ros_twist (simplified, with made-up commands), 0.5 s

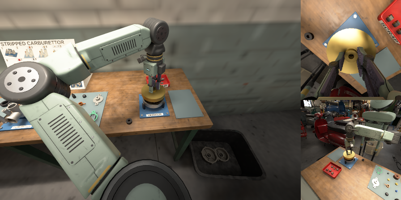R 653 -61 133, 0 0 -100, 76 -65 0, 29. Base. Head -5 46. Camera 236 -7 483, 69 -6 -72, -9 -100 0

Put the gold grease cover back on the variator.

twist: {linear: {x: -0.001, y: -0.001, z: -0.020}, angular: {x: 0.00, y: 0.00, z: 0.00}}
gripper: {position: 0.021}
cmd_vel: {linear: {x: 0.000, y: 0.000}, angular: {z: 0.000}}
head: {pan: 0.00, tilt: 0.00}
